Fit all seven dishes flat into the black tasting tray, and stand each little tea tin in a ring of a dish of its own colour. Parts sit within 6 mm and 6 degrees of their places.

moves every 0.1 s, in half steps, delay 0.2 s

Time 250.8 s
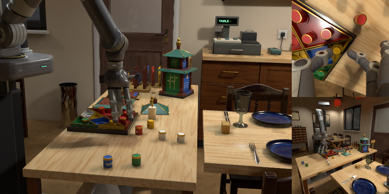C515 R480603598501600500534499406041t500467676i530608670m500531678r470605671e418459620

R601500463i500510492r500511491
R603500462500500500500r500508493
R603500462i500503497
R601500463i500501499r500503498
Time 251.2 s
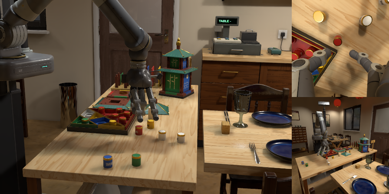C515 R502602590500600500534500406045t500465676i530623658m500533678r470622659e429472616

R593500465i500501499
R585500467i500504497
R575502471
R562504476i500502498
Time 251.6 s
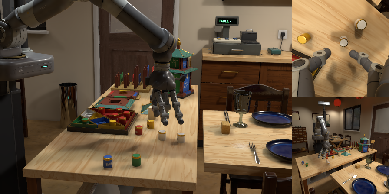C515 R523602581499600500534500406045t500465676i530623659m500533678r470625657e440490612

R555506480499500498500
R552508482
R539522487
R525536491
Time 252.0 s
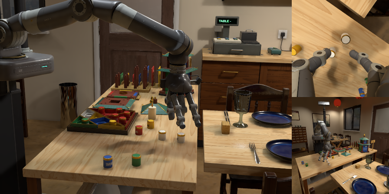C515 R535604577499600500534500406045t500465676i530625656m500533678r470625657e446509610

R512528493
hold
hold
hold
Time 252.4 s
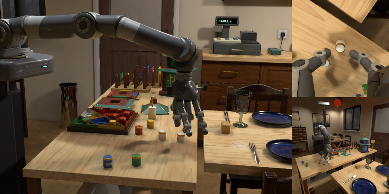C515 R539609575499600500534500406045t500465676i530625656m500533678r470625657e448520609

R500514500t500503500m500496500
R500528500t500505500m500495500
R500530500m500495500
R500526500t500505500m500495500
